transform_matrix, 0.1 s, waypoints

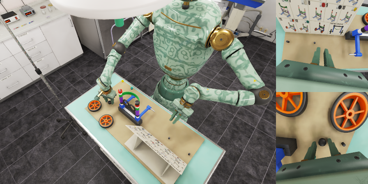R 555 -187 29, 0 0 -100, 34 -94 0, 38. L 429 251 129, 52 -9 -85, -17 -99 0, 14. Base. Camera 878 424 958, -44 -44 -78, -69 73 -2
right matrix: 0.940 0.341 -0.003 0.555 0.341 -0.940 -0.001 -0.187 -0.003 0.000 -1.000 0.029; gripper: 0.038
left matrix: 0.836 -0.169 0.523 0.429 -0.144 -0.986 -0.088 0.251 0.530 -0.002 -0.848 0.129; gripper: 0.014
base: 0.000 0.000 0.000

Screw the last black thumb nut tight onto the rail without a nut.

right matrix: 0.940 0.341 -0.001 0.555 0.341 -0.940 -0.001 -0.187 -0.001 0.000 -1.000 0.023
left matrix: 0.841 -0.163 0.516 0.429 -0.137 -0.987 -0.088 0.251 0.524 0.004 -0.852 0.129
base: 0.000 0.000 -0.001
